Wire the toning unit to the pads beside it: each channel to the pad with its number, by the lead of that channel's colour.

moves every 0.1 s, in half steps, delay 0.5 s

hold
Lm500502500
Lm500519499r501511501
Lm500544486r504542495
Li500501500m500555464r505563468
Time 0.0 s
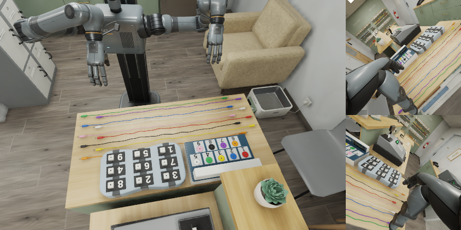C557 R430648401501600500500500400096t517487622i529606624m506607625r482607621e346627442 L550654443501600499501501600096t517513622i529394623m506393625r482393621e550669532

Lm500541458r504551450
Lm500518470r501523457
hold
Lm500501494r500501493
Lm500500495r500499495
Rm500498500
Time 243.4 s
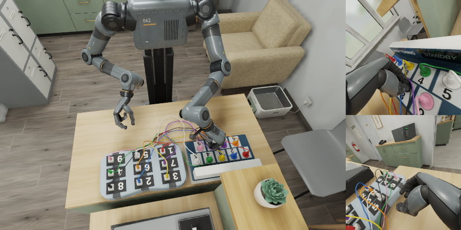C557 R450701366544565437412517456024t517527624i525567624m506567625r487540567e389683468 L555714343500600500407501536000t516463624i524448625m506444626r486457557e567673435

hold
hold
hold
L498530501
L498532501
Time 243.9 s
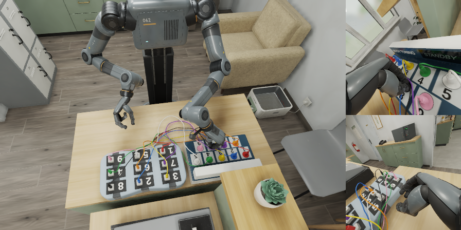C557 R450701366544564437412517456024t517527624i525567624m506567625r487540567e389683468 L555714343501600499407501536000t516463624i524448625m506444626r486457557e567673435

L498534501
L498536501
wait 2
L499528503t505467484i499517492m500518490r500500501
L499518503t503483493i500504497m500507495r500501504
L499510503t501503499i501491500m500494498r500503507
L498504501t500510500i501491499m500490499r500501506
L500500500t500512501i501487500m500490500r500500506
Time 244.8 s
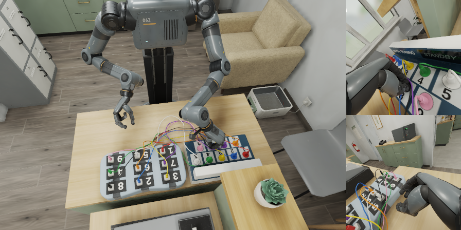C557 R450701366544564437412517456024t517527624i525567624m506567625r487540567e389683468 L555714343501600498407502536000t516463624i524448625m506444626r486457557e567673435

L500494500i501488500m500492501r500500504
Lt500503500i501494500m500498500
Li500499500m500501500
Li500502500
hold
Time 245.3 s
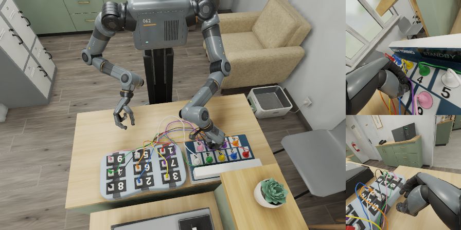C557 R450701365544565437412517456024t517527624i525567624m506567625r487540567e389683468 L555714344500600500407500536009t517465623i525441624m506439624r487460563e567674436

hold
L501476502
L501450502
L501434502
L503434508497498502500
L507452533484494508500e531512533
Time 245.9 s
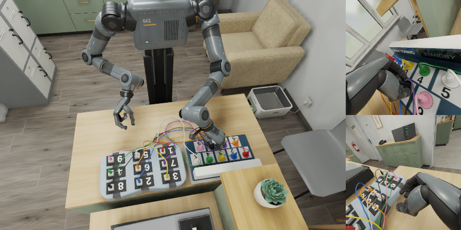C557 R450701365544565437412517456024t517527624i525567624m506567625r487540567e389683468 L555714344500600500407500536023t517473623i525433624m506433624r487460567e567674436

L513476563469490515500e545538576
L518496583461486521500e546554611
L523510590458484523500
L522516593455484522500
L518518591455484522500
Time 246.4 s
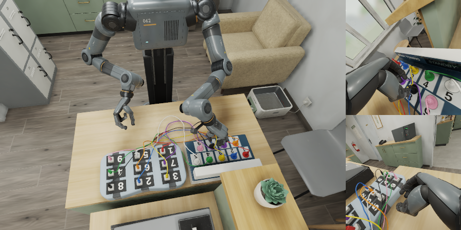C557 R450701365544565437412517456024t517527624i525567624m506567625r487540567e389683468 L555700344499600498407500536023t517473623i525434624m506433624r487460567e569672435

L517518589456484521500
L518516586456484521500e507498658
L516514573463486517500
L514510558471490514500
L507508536482494509500
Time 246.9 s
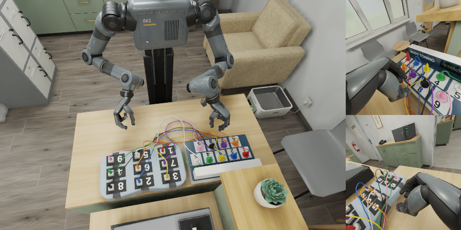C557 R450701365544565437412517456024t517527624i525567624m506567625r487540567e389683468 L559699364485591462403494525023t517473623i525434624m506433624r487460567e580684465

L502506518492498505500
L502504506497498502500
hold
L501502502500500500500
hold
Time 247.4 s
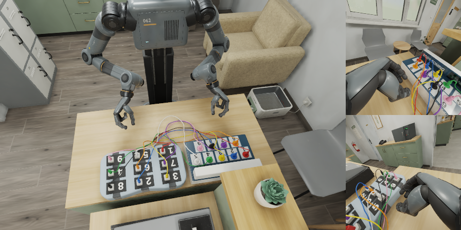C557 R450701365544565437412517456024t517527624i525567624m506567625r487540567e389683468 L564701384477568430403485517023t517473623i525434624m506433624r487460567e581684504

hold
hold
hold
hold
hold
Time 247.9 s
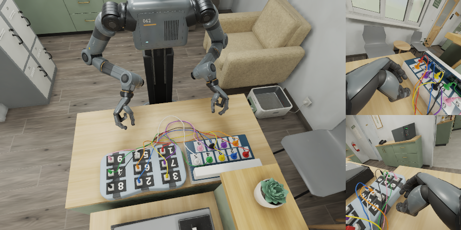C557 R450701365544565437412517456024t517527624i525567624m506567625r487540567e389683468 L564702387477564427403483516023t517473623i525434624m506433624r487460567e579683509

hold
hold
hold
hold
hold
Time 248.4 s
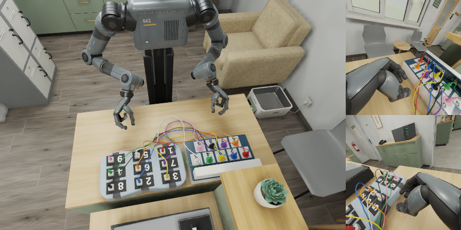C557 R450701365544565437412517456024t517527624i525567624m506567625r487540567e389683468 L564702387477564427403483516023t517473623i525434624m506433624r487460567e580683509

hold
hold
hold
